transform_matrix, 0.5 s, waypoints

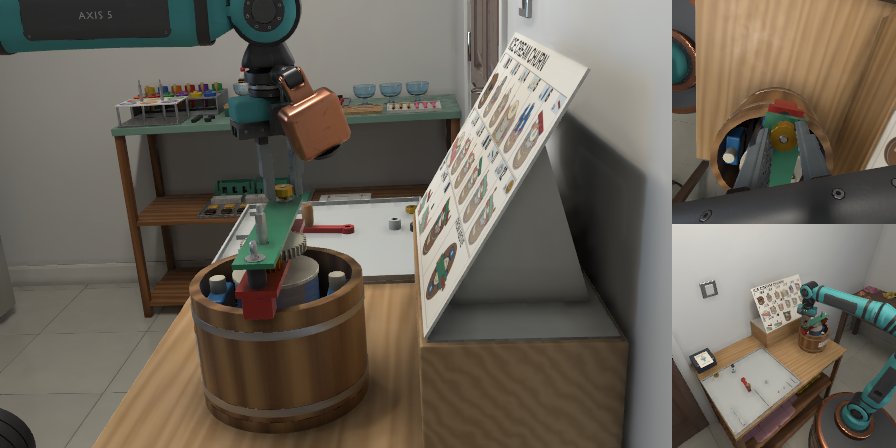R 514 191 1032, 0 0 -100, 75 66 0, 25. Camera 930 -628 1284, -37 87 -32, 93 37 -7
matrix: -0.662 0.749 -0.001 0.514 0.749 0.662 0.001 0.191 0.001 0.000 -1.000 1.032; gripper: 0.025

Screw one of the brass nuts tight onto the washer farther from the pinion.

matrix: 0.474 0.881 -0.001 0.514 0.881 -0.474 0.001 0.191 0.000 -0.001 -1.000 1.033; gripper: 0.000
